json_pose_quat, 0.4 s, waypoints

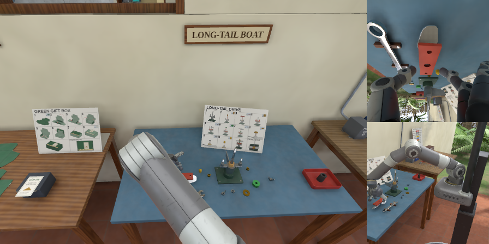R 622 152 68, 7 -56 -83, 100 5 6, 57, tips 0 -41 176, 30 123 159, 0 39 178, -30 124 157. Base. Camera 26 154 927, 78 -2 -63, -3 -100 0
{"arm": {"position": [0.622, 0.152, 0.068], "rotation": [0.231, 0.666, 0.685, -0.182], "gripper": 0.057, "thumb": [0.000, -0.041, 0.176], "index": [0.030, 0.123, 0.159], "middle": [0.000, 0.039, 0.178], "ring": [-0.030, 0.124, 0.157]}, "base": [0.000, 0.000, 0.000]}

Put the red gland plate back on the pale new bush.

{"arm": {"position": [0.622, 0.152, 0.049], "index": [0.030, 0.126, 0.156]}}
